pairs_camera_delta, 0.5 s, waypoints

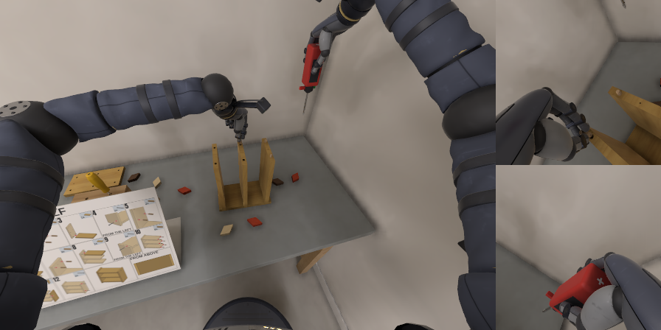R 198 -291 526, 0 68 73, -25 -71 66, 34, tips 25 29 122, 23 79 125, 4 78 125, -12 65 120, -27 73 109. L -26 -95 591, 0 68 73, -26 70 -66, 0, tips 15 -39 124, 24 -54 125, 6 -54 125, -10 -41 64, -21 -39 58. Base. Head 0 47. Camera 670, 0 -68 -73

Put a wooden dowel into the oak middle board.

R: position x=+0 y=-1 z=-1 rotation rx=+0.1 ry=+0.0 rz=+0.0 grip=-15 thumb thumb_x=+1 thumb_y=+46 thumb_z=-28 index index_x=-2 index_y=-36 index_z=-11 middle middle_x=+1 middle_y=-12 middle_z=-3 ring ring_x=+0 ring_y=+0 ring_z=+0 little little_x=+0 little_y=+0 little_z=+0 | L: position x=-2 y=+3 z=+2 thumb thumb_x=+0 thumb_y=-2 thumb_z=+0 index index_x=+0 index_y=+1 index_z=-1 middle middle_x=+0 middle_y=+0 middle_z=+0 ring ring_x=+0 ring_y=+0 ring_z=+0 little little_x=+0 little_y=+0 little_z=+0 | base forward=+0 left=+0 turn_left=+0.0
